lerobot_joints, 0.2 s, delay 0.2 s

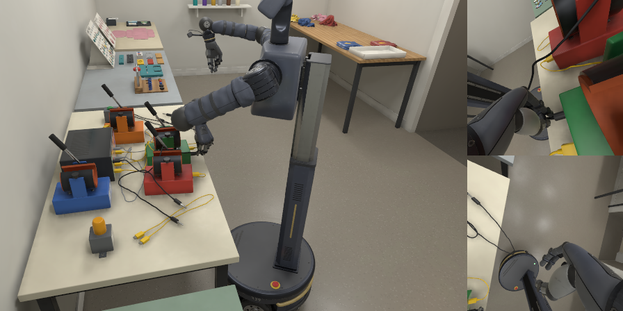R joints 86 70 -77 95 -81 113 -64, 439 -373 1133, -24 63 -74, -14 -78 -62, 28, tips 15 25 124, 24 68 126, 6 68 125, -10 40 66, -22 39 60. L joints 59 7 -97 86 -106 100 39, 375 12 843, 17 -11 -98, 69 -69 20, 0, tips 10 -40 124, 25 -52 126, 5 -52 125, -10 -42 57, -22 -42 52. Torso joints 797. Base. Camera -131 1376 1711, 20 -83 -52, -97 -26 4
{"right_j1.pos": 85.9, "right_j2.pos": 69.7, "right_j3.pos": -76.5, "right_j4.pos": 95.5, "right_j5.pos": -81.1, "right_j6.pos": 113.0, "right_j7.pos": -64.0, "right_grip.pos": 29, "right_thumb_x.pos": 15.1, "right_thumb_y.pos": 25.5, "right_thumb_z.pos": 124.4, "right_index_x.pos": 23.6, "right_index_y.pos": 68.4, "right_index_z.pos": 125.6, "right_middle_x.pos": 6.0, "right_middle_y.pos": 68.1, "right_middle_z.pos": 125.1, "right_ring_x.pos": -9.6, "right_ring_y.pos": 40.4, "right_ring_z.pos": 66.4, "right_little_x.pos": -21.5, "right_little_y.pos": 39.4, "right_little_z.pos": 60.1, "left_j1.pos": 59.3, "left_j2.pos": 7.3, "left_j3.pos": -96.8, "left_j4.pos": 85.6, "left_j5.pos": -106.2, "left_j6.pos": 99.7, "left_j7.pos": 39.2, "left_grip.pos": 0, "left_thumb_x.pos": 10.2, "left_thumb_y.pos": -40.3, "left_thumb_z.pos": 124.3, "left_index_x.pos": 24.6, "left_index_y.pos": -51.5, "left_index_z.pos": 126.0, "left_middle_x.pos": 4.9, "left_middle_y.pos": -51.9, "left_middle_z.pos": 125.0, "left_ring_x.pos": -10.1, "left_ring_y.pos": -42.3, "left_ring_z.pos": 57.1, "left_little_x.pos": -22.0, "left_little_y.pos": -41.6, "left_little_z.pos": 51.6, "t1.pos": 796.9, "forward.pos": 0.0, "left.pos": 0.0, "turn_left.pos": 0.0}

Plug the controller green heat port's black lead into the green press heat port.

{"right_j1.pos": 86.0, "right_j2.pos": 69.8, "right_j3.pos": -76.5, "right_j4.pos": 95.6, "right_j5.pos": -81.1, "right_j6.pos": 113.0, "right_j7.pos": -64.0, "right_grip.pos": 29, "right_thumb_x.pos": 14.9, "right_thumb_y.pos": 24.9, "right_thumb_z.pos": 124.7, "right_index_x.pos": 23.7, "right_index_y.pos": 67.8, "right_index_z.pos": 125.7, "right_middle_x.pos": 5.9, "right_middle_y.pos": 67.9, "right_middle_z.pos": 125.5, "right_ring_x.pos": -9.6, "right_ring_y.pos": 40.4, "right_ring_z.pos": 66.6, "right_little_x.pos": -21.4, "right_little_y.pos": 39.4, "right_little_z.pos": 60.2, "left_j1.pos": 59.1, "left_j2.pos": 7.0, "left_j3.pos": -97.1, "left_j4.pos": 86.0, "left_j5.pos": -106.5, "left_j6.pos": 99.8, "left_j7.pos": 40.1, "left_grip.pos": 33, "left_thumb_x.pos": 15.9, "left_thumb_y.pos": -23.9, "left_thumb_z.pos": 124.3, "left_index_x.pos": 23.7, "left_index_y.pos": -68.3, "left_index_z.pos": 125.0, "left_middle_x.pos": 6.7, "left_middle_y.pos": -72.0, "left_middle_z.pos": 125.1, "left_ring_x.pos": -10.2, "left_ring_y.pos": -40.4, "left_ring_z.pos": 64.7, "left_little_x.pos": -21.9, "left_little_y.pos": -40.4, "left_little_z.pos": 56.2, "t1.pos": 796.8, "forward.pos": 0.0, "left.pos": 0.0, "turn_left.pos": 0.0}
